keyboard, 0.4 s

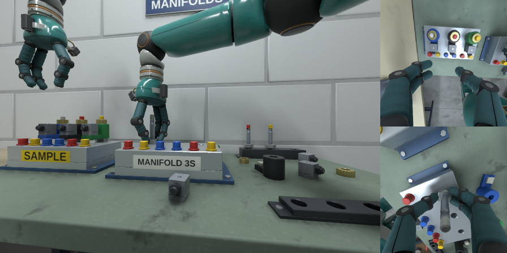R -101 30 331, -1 100 0, 43 0 90, 19, tips 0 -18 145, 12 17 146, -12 19 147. L -357 -113 318, 1 100 0, 99 -1 -10, 44, tips 0 32 146, 12 -30 147, -12 -30 147. Base. Head 6 0. Camera 105, 0 0 100, 100 0 0

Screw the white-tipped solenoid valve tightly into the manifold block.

R> a1 w2 e49 x15 thumb 0 -1 1 index 0 1 1 middle 0 1 0
